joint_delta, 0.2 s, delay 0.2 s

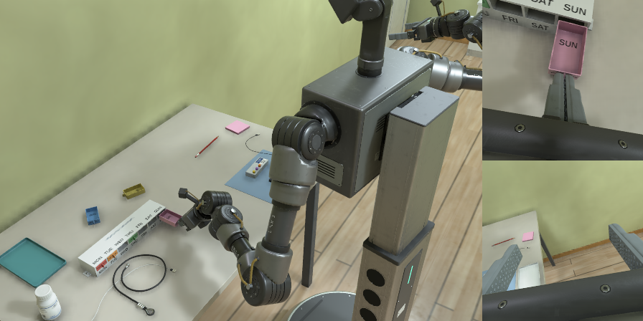R joints 107 143 -59 144 -52 19 -73, 244 -534 469, 94 3 -34, 4 -100 1, 110. L joints -14 29 -8 123 -2 -64 -142, 452 359 40, 69 13 -71, 18 -98 0, 1. Torso joints 797. Base. Camera -536 1052 1136, 58 -57 -59, -72 -70 -3

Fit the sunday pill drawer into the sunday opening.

R500499500500500499500500 L511502503489481502516499 B500500500
